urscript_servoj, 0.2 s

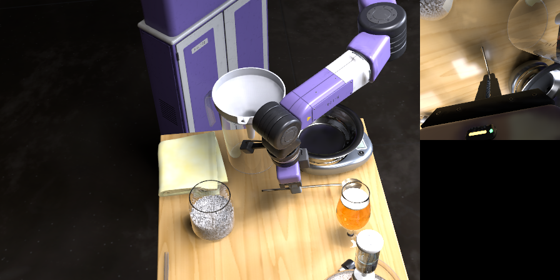R joints 42 91 97 58 83 98 38, 548 -559 41, 0 25 -97, -67 72 18, 5. Torso joints 555. Camera 1119 -1320 1217, -51 46 -73, 73 68 -8
servoj([0.7367, 1.5867, 1.7003, 1.0150, 1.4500, 1.7153, 0.6549])
rq_move(244)
set_torso([0.555])

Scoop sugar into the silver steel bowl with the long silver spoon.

servoj([0.7841, 1.6235, 1.6722, 0.9134, 1.4340, 1.7266, 0.6470])
rq_move(255)
